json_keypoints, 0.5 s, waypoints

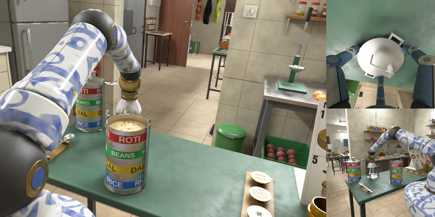R 638 134 14, 0 0 -100, 23 97 0, 106, tips 0 -61 147, 53 30 146, -52 30 146. Base. Camera -127 -288 474, 87 33 -37, 38 -92 9
{"arm": {"points": [637.6, 133.6, 133.8, 623.8, 72.7, 13.6, 652.3, 195.1, 14.1], "thumb": [0.0, -61.3, 146.9], "index": [53.4, 30.3, 146.0], "middle": [-51.9, 29.5, 146.3]}, "base": [0.0, 0.0, 0.000]}

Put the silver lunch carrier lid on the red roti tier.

{"arm": {"points": [625.4, 124.5, 174.9, 608.0, 73.6, 54.7, 643.5, 176.3, 55.2], "thumb": [0.0, -47.5, 146.9], "index": [32.9, 19.6, 146.0], "middle": [-32.3, 18.7, 145.2]}, "base": [-0.1, 0.0, 0.000]}
